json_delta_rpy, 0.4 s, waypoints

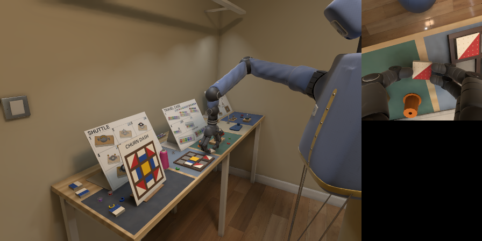R 610 -327 14, 1 1 -100, 59 81 1, 37, tips 0 -30 159, 15 29 160, -15 29 160. Base. Camera 466 905 579, 26 -92 -29, -96 -27 0

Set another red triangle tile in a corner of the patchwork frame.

{"arm": {"position": {"x": 8.9, "y": 6.0, "z": 47.6}, "rotation": {"roll": -0.3, "pitch": 0.1, "yaw": 9.3}, "grip": 0.14, "thumb": {"thumb_x": 0.0, "thumb_y": 2.3, "thumb_z": -1.0}, "index": {"index_x": 0.0, "index_y": -3.1, "index_z": -0.8}, "middle": {"middle_x": 0.0, "middle_y": -2.5, "middle_z": -1.4}}}
